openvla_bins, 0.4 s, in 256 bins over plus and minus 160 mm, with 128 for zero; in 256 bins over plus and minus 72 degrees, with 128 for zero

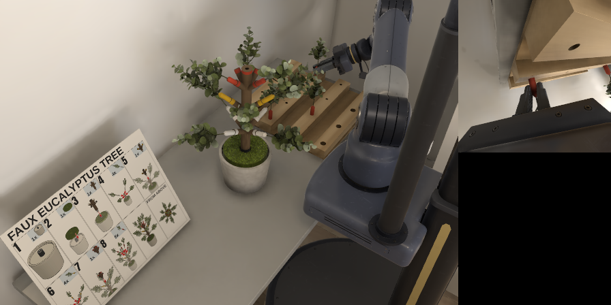R 309 -294 1867, -86 31 41, -8 70 -71, 11. Base. Camera 1173, -1 -71 -71

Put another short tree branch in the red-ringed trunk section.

127 110 110 128 128 128 0 128 128 128
